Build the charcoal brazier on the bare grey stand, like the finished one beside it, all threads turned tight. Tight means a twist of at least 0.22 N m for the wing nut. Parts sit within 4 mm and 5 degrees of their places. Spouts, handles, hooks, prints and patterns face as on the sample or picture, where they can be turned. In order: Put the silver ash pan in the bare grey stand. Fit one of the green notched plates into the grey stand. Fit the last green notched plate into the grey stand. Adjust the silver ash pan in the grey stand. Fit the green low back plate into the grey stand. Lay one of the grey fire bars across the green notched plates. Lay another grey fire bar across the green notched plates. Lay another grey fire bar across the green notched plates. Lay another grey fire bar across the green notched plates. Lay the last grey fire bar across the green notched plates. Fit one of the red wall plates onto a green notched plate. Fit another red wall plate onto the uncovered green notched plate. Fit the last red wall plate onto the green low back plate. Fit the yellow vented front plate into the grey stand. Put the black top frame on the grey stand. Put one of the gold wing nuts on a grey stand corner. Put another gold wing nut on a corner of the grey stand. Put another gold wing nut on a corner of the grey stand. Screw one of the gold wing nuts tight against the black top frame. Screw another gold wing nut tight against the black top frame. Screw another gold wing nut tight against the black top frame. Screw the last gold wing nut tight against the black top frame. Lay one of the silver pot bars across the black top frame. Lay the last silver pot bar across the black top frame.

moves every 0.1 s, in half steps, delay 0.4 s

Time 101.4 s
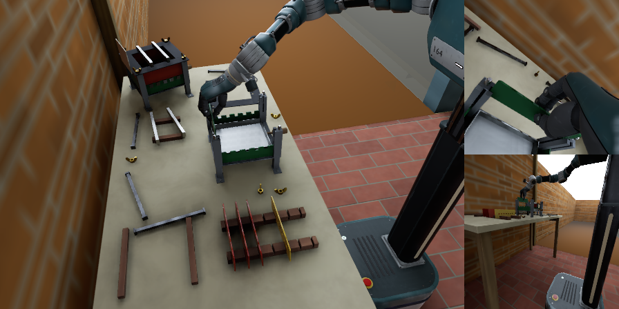C543 R478653454484599504402485485000t513541623i524552625m507553625r490543556l478541551e561592519

hold
hold
R502498498500500502500
R502500498500502504500
R502506498
R504510498
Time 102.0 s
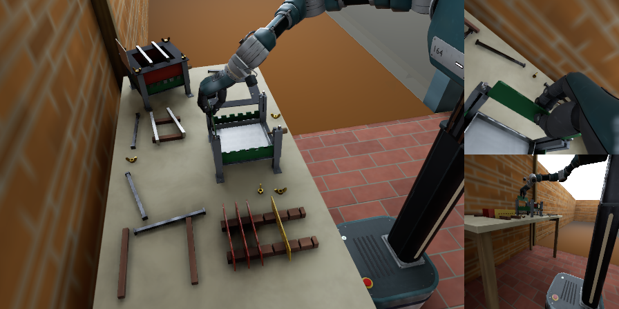C543 R477650454485599504402486485000t513541623i524552625m507553625r490543556l478541551e561590519

R504512498
R502512498
hold
R502500498
hold
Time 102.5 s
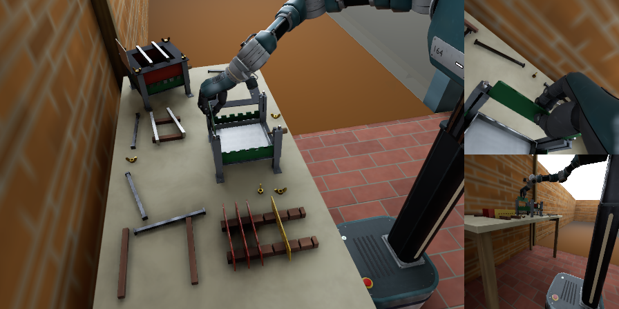C543 R477651454483598504402484486000t513541623i524552625m507553625r490543556l478541551e561591519

hold
R504520498
R504542498
R502558498
R502562498
R504564496e499528484
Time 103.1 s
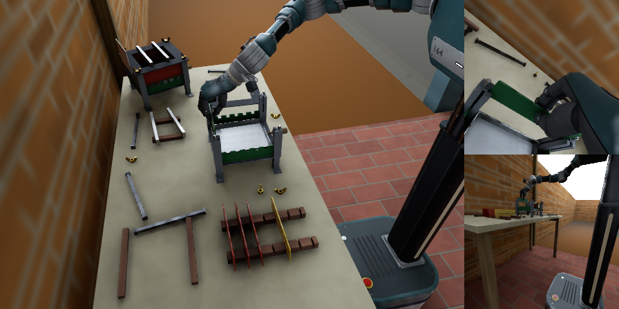C543 R477653454483598504402484486000t513541623i524552625m507553625r490543556l478541551e561592519

R502562496e499524484
R502548498
R504542500
R504544500
hold
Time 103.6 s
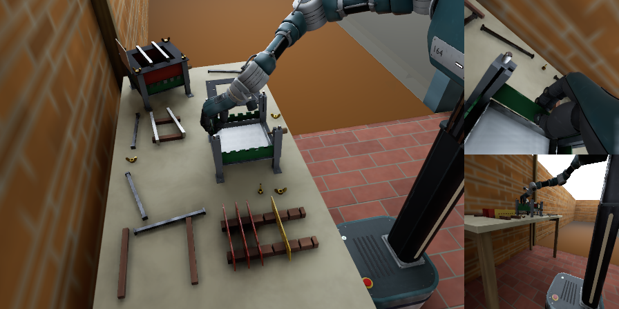C543 R477670453483598504402484486000t513541623i524552625m507553625r490543556l478541551e561599516

hold
R504524502
R504508502
R502490500
R504474500
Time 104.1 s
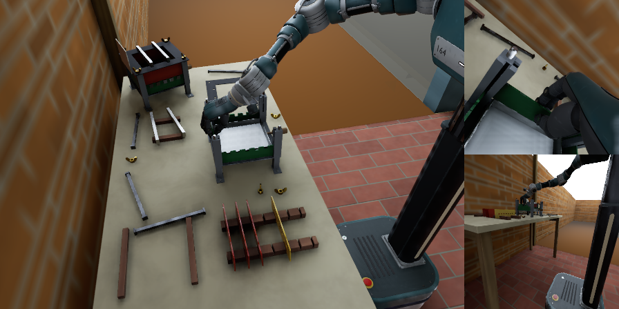C543 R477671453481598504403482486000t512541623i524552625m506552624r490543556l478541551e561601514

R504458500
R504446498
R504448498e497472510
R502452498500498500500
R502456498
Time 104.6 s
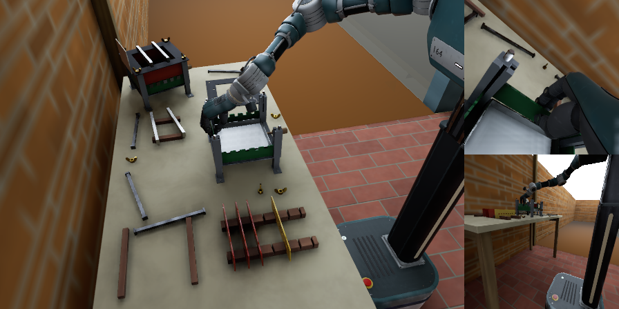C543 R477669454483599505402484486000t513541623i524552625m507553625r490543556l478541551e561600515

R502456498
R502456498
R502462498
R502476498
hold
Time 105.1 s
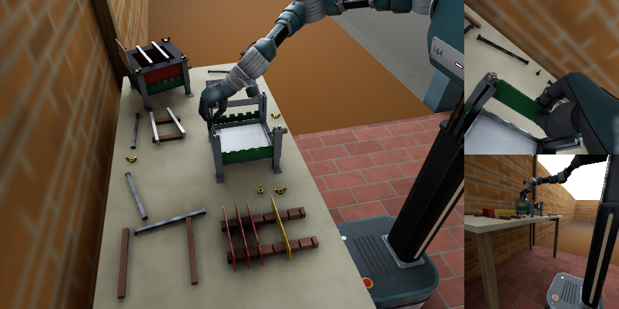C543 R477657454483599504402484485000t513541623i524552625m507553625r490543556l478541551e561594518

hold
hold
R504500498502500502500
R504500498504502504500
R506506498502502504500
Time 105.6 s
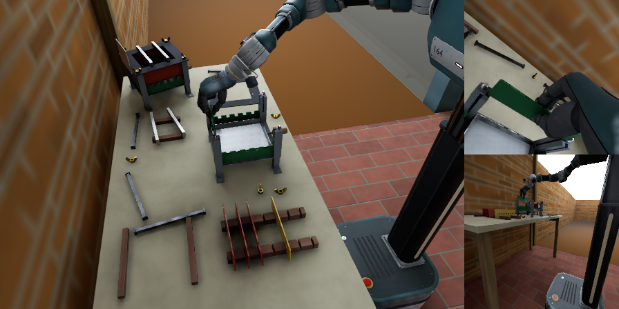C543 R477650454483599504402484485000t513541623i524552625m507553625r490543556l478541551e561591520

R504510496
R502514498502500502500
R502512498
R504508498
hold
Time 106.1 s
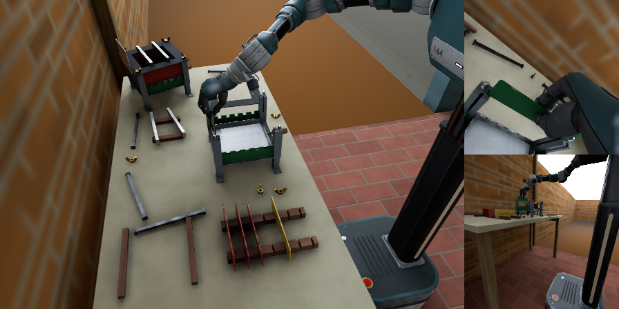C543 R478651454481598505403482486000t513541623i524552625m507553625r490543556l478541551e561592519

hold
hold
R502518498
R502542498e499514492
R502558498498500498500e499522488
R502562498e499528484
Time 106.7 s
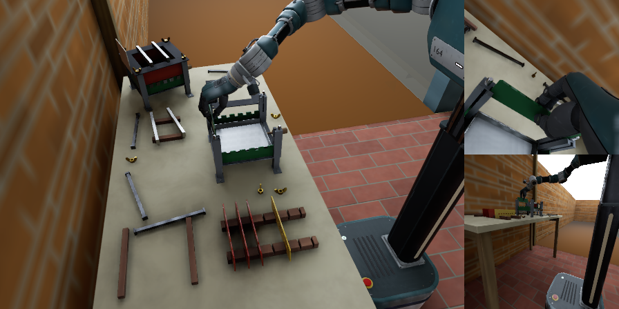C543 R477654453481598506403482486000t513541623i524552625m507553625r490543556l478541551e561594519

R504564498e499532482
R504562498e499530482
R504548498500502500500
R504544500
R504546500502500496500
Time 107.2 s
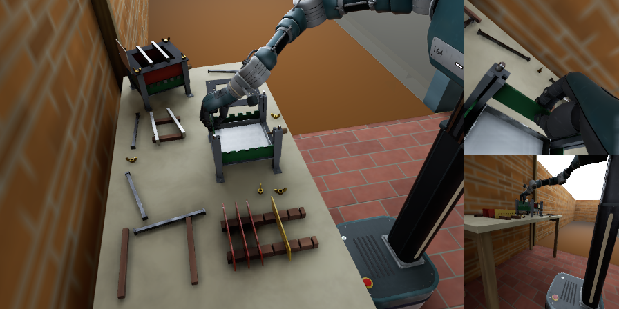C543 R477665453482598505403483486000t513541623i524552625m507553625r490543556l478541551e561598516

hold
hold
R504522502
R504504502
R504488500
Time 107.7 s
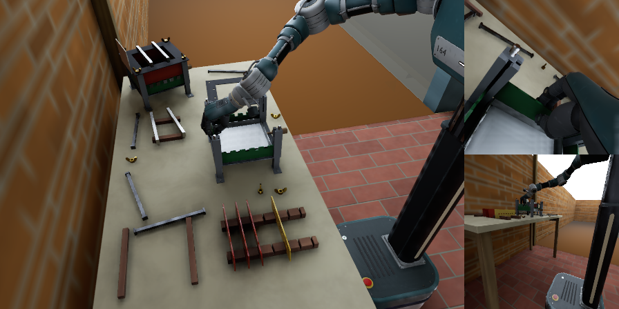C543 R477672453480598505403481487000t511542622i524552625m507553625r490543556l478541551e561602514

R504470500
R504454498
R504446498
R502448498e497472510
R502452500e495472508
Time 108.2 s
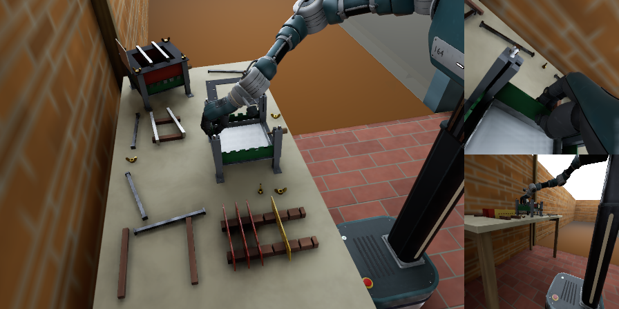C543 R477671453482598506402483487000t512542623i524552625m507553625r490543556l478541551e561601514

R502454498
R502454498
R502456498
R502462498
R504476498
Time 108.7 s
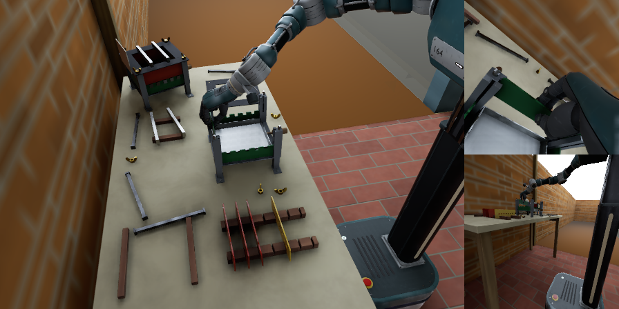C543 R477660454482598506402483487000t512542623i524552625m507553625r490543556l478541551e561595517

hold
hold
hold
R502498498500502502500
R502498498502504504500
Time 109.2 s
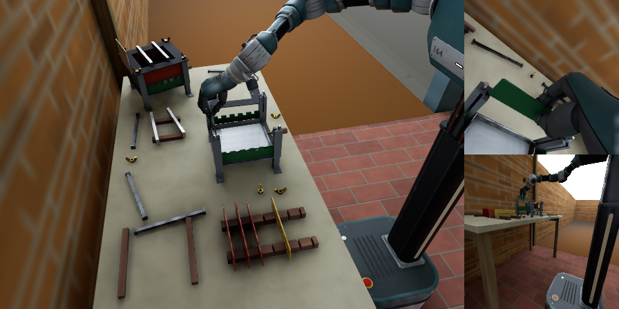C543 R477650454482598506402483487000t512542622i524552625m507554625r490543556l478541551e561592519

R504498496502506506500
R504498496502506506500
R504498496502506506500
R504496498502506506500
R504494496502504504500
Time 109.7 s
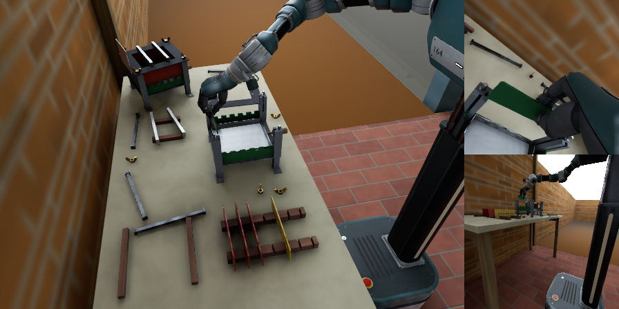C543 R477650454481598506402481488000t511542622i524551625m507554625r490543556l478541551e561592519

R504492498502504504500
R502494498
Rt510539476i495481490m497477485
hold
hold
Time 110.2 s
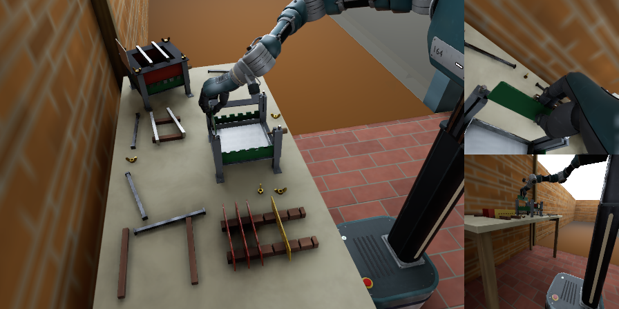C543 R478650453476597508403477493000t511542622i524551625m507554625r490543556l478541551e561593518

R504502498500502500500
R504508498
R502512498500502502500
R502514498
R502514498
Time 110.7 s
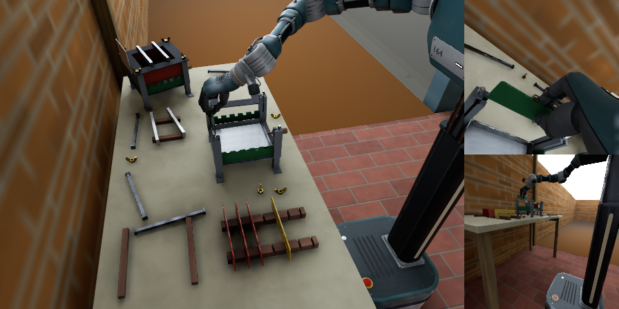C543 R478650453475596509403476494000t511542622i523552625m507554625r490543556l478541551e561593518

R504514498e498502496
R504508498e496498496
hold
R502498498
hold
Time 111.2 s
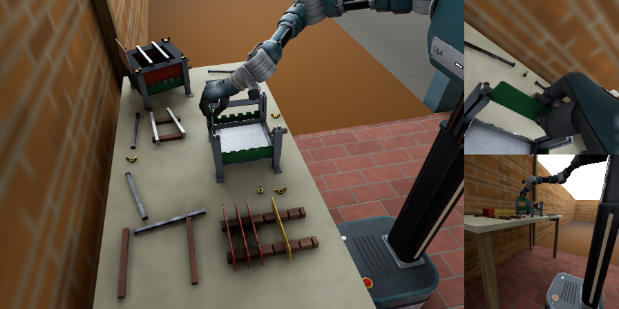C543 R477654453475596509403475495000t511542622i523552625m507554625r490543556l478541551e561595517

R502500498
R502518498
R504540498
R504556498m497476484
R502562498498500500500
R502564498
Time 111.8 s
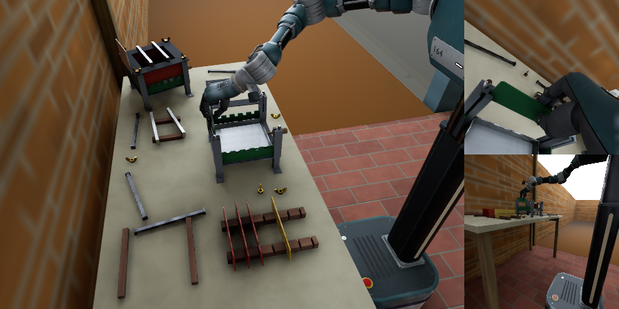C543 R477655453475596509403475495000t511542622i523552625m507554625r490543556l478541551e561595517

R502560498500500500500e499524482
R504548498
R504542498i495481489m498478486
R504544500
hold
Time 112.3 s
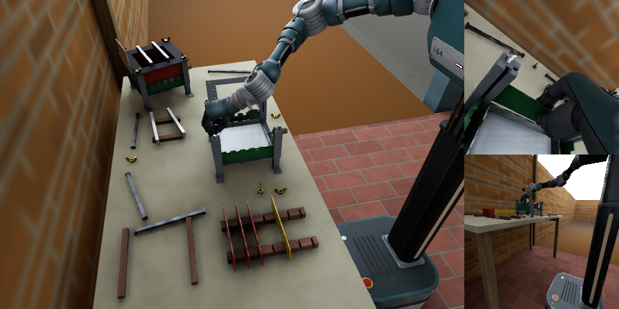C543 R477672453475596509403475495000t511542622i523551625m507554625r490543556l478541551e561603514

hold
hold
R502520500
R502504500
R502486500
R502470500
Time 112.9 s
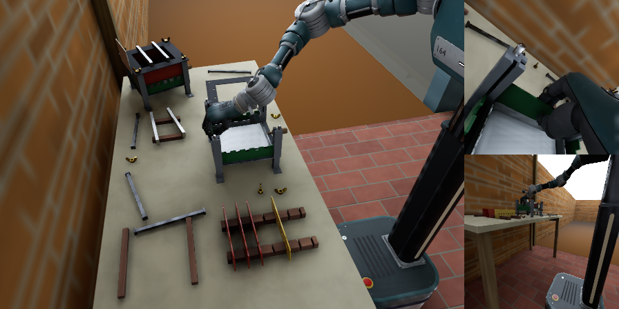C543 R478673453473596509404473496000t509543622i524551624m506554625r490543556l478541551e561605512

R502454498
R504444498e497470514
R502446498
R502452500
R502454498
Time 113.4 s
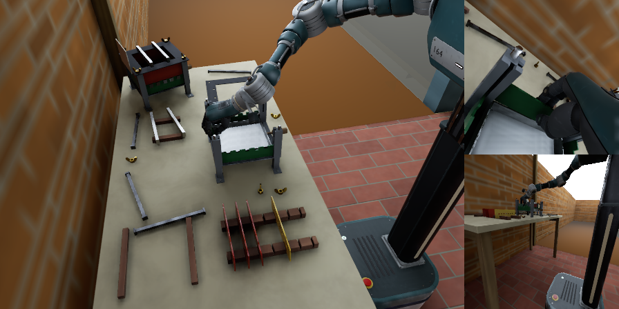C543 R477671453476597509403476496000t510542622i524551624m506554626r490543556l478541551e561603513

R502454500
R502456500
R502460498
R502476496
Rt510538476i494481490
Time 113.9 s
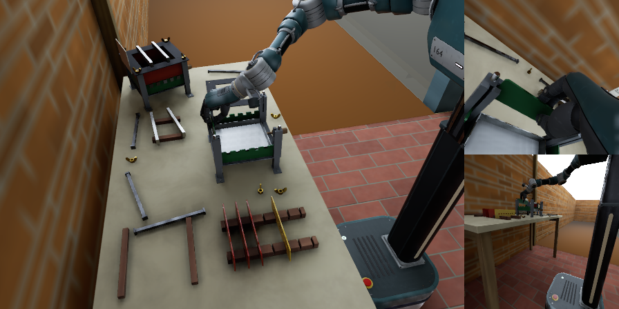C543 R478659453475596509403475496000t510543622i524552624m506554626r490543556l478541551e561597516

R502498498
hold
Rt512537477i495483491m498475484
R504498498500502502500
R504498496500504504500
